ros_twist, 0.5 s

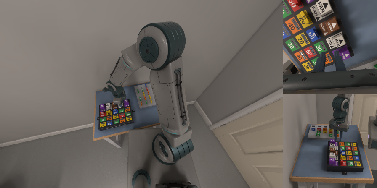R 360 280 96, 0 1 -100, 99 -16 0, 21. Camera -4 147 710, 59 -3 -81, -5 -100 0

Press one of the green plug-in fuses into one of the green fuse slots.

twist: {linear: {x: 0.087, y: -0.160, z: 0.001}, angular: {x: -0.01, y: 0.00, z: -1.24}}
gripper: {position: 0.023}
